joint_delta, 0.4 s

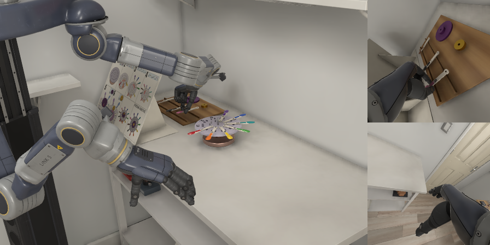R joints 2 43 -9 87 31 -92 -19, 568 -68 1009, 1 13 -99, 77 63 9, 96, tips 15 -12 123, 21 106 124, 4 106 125, -13 107 122, -28 104 102. L joints 44 68 96 58 63 71 -118, 77 651 846, -11 -32 -94, 94 -33 0, 0, tips 15 -37 124, 16 -58 125, 7 -44 68, -10 -41 60, -20 -39 55. Torso joints 615. Base. Camera 1067 -600 1496, -57 71 -41, 80 60 -7

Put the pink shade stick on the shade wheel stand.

L556540500443497609610500t501495498i501506498m500500500r500500500l501500501 B500500500
